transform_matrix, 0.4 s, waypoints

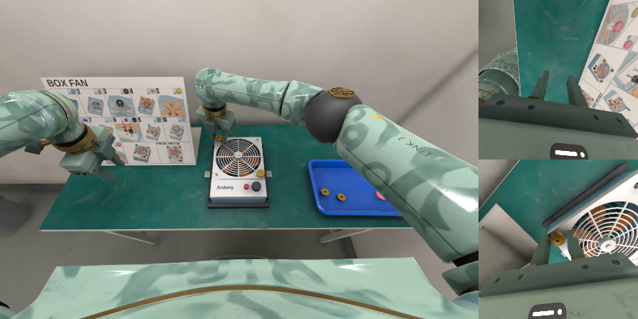R 541 62 90, 0 1 -100, -40 -92 -1, 32. L 389 341 141, 0 0 -100, 100 -7 0, 36. Base. Camera 153 -1 563, 53 -1 -85, -2 -100 0
right matrix: 0.916 -0.402 0.004 0.541 -0.402 -0.915 0.013 0.062 -0.001 -0.013 -1.000 0.090; gripper: 0.032
left matrix: 0.066 0.998 -0.005 0.389 0.998 -0.066 -0.004 0.341 -0.004 -0.005 -1.000 0.141; gripper: 0.036
base: 0.000 0.000 0.000

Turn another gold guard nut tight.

right matrix: 0.868 0.496 0.003 0.541 0.496 -0.868 0.010 0.063 0.008 -0.007 -1.000 0.089
left matrix: 0.066 0.998 -0.003 0.389 0.998 -0.066 -0.004 0.341 -0.004 -0.002 -1.000 0.141
